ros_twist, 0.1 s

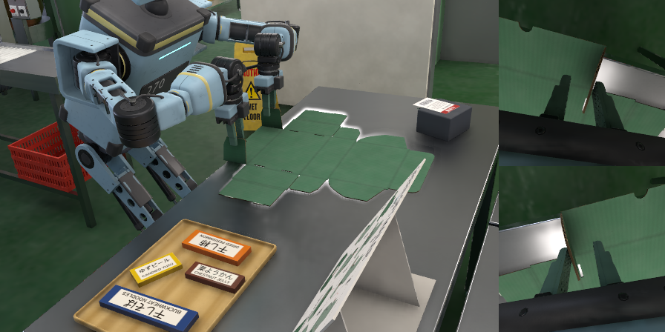R 426 -113 75, 0 8 -100, 3 100 8, 30. L 432 97 75, 0 -8 -100, 1 100 -8, 30. Base. Camera 1111 -1265 710, -43 76 -48, 89 45 -8

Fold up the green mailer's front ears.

right_twist: {linear: {x: 0.000, y: 0.071, z: -0.037}, angular: {x: 0.46, y: -0.03, z: 0.00}}
right_gripper: {position: 0.030}
left_twist: {linear: {x: 0.001, y: -0.072, z: -0.036}, angular: {x: -0.47, y: 0.01, z: 0.00}}
left_gripper: {position: 0.029}
cmd_vel: {linear: {x: 0.000, y: 0.000}, angular: {z: 0.00}}
